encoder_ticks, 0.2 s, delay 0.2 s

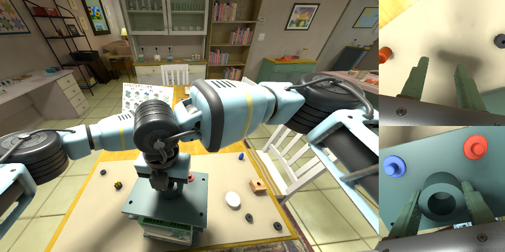R joints 123 9 -90 111 -79 88 -65, 342 34 278, 0 0 -100, -23 -97 0, 52. L joints 106 15 -103 72 -90 75 12, 563 81 107, 0 0 -100, -71 -71 0, 36. Torso joints 451. Base. Camera 173 -7 617, 78 -7 -62, -9 -100 0
3444,2149,1023,3311,1151,3044,1310,52,3260,2224,880,2864,1023,2906,2181,36,451,0,0,2048

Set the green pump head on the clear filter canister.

3432,2140,1009,3315,1135,3031,1318,42,3256,2223,879,2862,1023,2904,2180,36,452,0,0,2048
